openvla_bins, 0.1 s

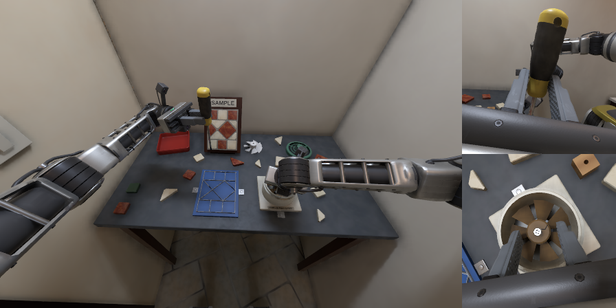R 173 104 533, 18 30 94, 93 26 -26, 46. L -75 -102 431, 89 12 -43, -40 64 -65, 27. Base. Head 0 45. Camera 525, 0 -71 -71

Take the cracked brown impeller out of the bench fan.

128 128 129 128 128 128 106 128 128 128 128 128 128 0 128 128 128 128 128
